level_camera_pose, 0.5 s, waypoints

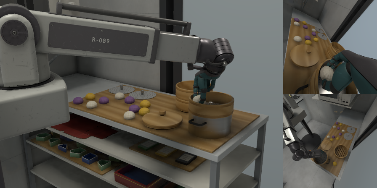R 200 386 1129, -9 99 7, -6 -7 100, 40, tips 15 18 122, 24 74 123, 6 73 123, -8 31 77, -18 32 69. Base. Camera 523, -1 31 95, 100 2 0
R550597532491599507494493600040t500500500i500500500m500500500r500500500l500500500 B500500500

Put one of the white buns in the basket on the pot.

R550603532491599507494493600050t500497500i500506500m500507500r499500500l500500502
